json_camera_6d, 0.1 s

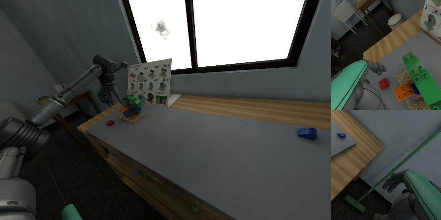R 498 80 -110, 23 84 50, 46 -54 70, 54, tips 15 12 124, 24 81 126, 7 81 125, -10 40 66, -21 39 59. L -260 -32 592, 27 83 49, 82 6 -56, 96, tips 15 12 123, 23 -106 124, 6 -106 125, -10 -40 66, -21 -39 60. Base. Head 35 12. Camera 344, -22 -84 -50
{"right": {"position": [0.498, 0.080, -0.110], "rotation": [-0.858, -0.071, 0.508, 0.460, -0.543, 0.703], "gripper": 0.054, "thumb": [0.015, 0.012, 0.124], "index": [0.024, 0.081, 0.126], "middle": [0.007, 0.081, 0.125], "ring": [-0.010, 0.040, 0.066], "little": [-0.021, 0.039, 0.059]}, "left": {"position": [-0.260, -0.032, 0.592], "rotation": [0.498, -0.560, 0.662, 0.823, 0.064, -0.564], "gripper": 0.096, "thumb": [0.015, 0.012, 0.123], "index": [0.023, -0.106, 0.124], "middle": [0.006, -0.106, 0.125], "ring": [-0.010, -0.040, 0.066], "little": [-0.021, -0.039, 0.060]}, "base": [0.000, 0.000, 0.000], "head": [0.614, 0.206]}

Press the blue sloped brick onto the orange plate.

{"right": {"position": [0.498, 0.080, -0.110], "rotation": [-0.859, -0.071, 0.508, 0.460, -0.542, 0.703], "gripper": 0.054, "thumb": [0.015, 0.012, 0.124], "index": [0.024, 0.081, 0.125], "middle": [0.007, 0.082, 0.125], "ring": [-0.010, 0.040, 0.065], "little": [-0.021, 0.039, 0.059]}, "left": {"position": [-0.260, -0.032, 0.592], "rotation": [0.498, -0.560, 0.662, 0.823, 0.064, -0.564], "gripper": 0.096, "thumb": [0.016, 0.012, 0.123], "index": [0.024, -0.106, 0.124], "middle": [0.007, -0.107, 0.125], "ring": [-0.010, -0.040, 0.065], "little": [-0.021, -0.039, 0.060]}, "base": [0.000, 0.000, 0.000], "head": [0.614, 0.207]}
